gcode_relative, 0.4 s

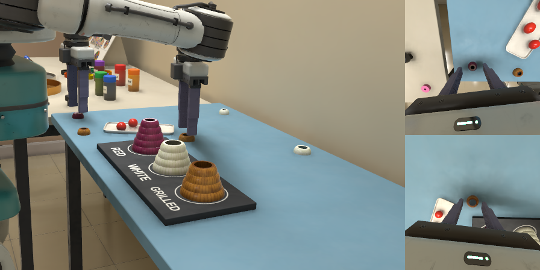R 506 -10 35, 0 0 -100, -26 -97 0, 57. L 343 298 36, 0 1 -100, 0 -100 -1, 64. Camera -146 -954 361, 57 77 -29, 81 -58 5

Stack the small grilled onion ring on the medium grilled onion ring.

T1 G91 G1 X-0.3 Y-0.8 Z-9.4
